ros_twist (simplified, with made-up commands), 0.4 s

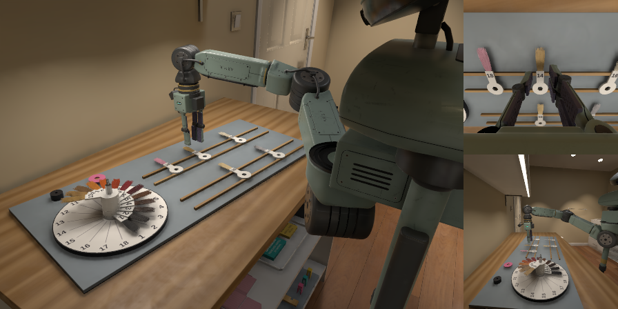R 744 -223 69, -7 1 -100, -16 -99 0, 30. Base. Camera 120 564 518, 46 -76 -45, -85 -53 3

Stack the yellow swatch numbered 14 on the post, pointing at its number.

twist: {linear: {x: 0.004, y: 0.001, z: -0.032}, angular: {x: 0.00, y: 0.00, z: 0.00}}
gripper: {position: 0.030}
cmd_vel: {linear: {x: 0.000, y: 0.000}, angular: {z: 0.000}}
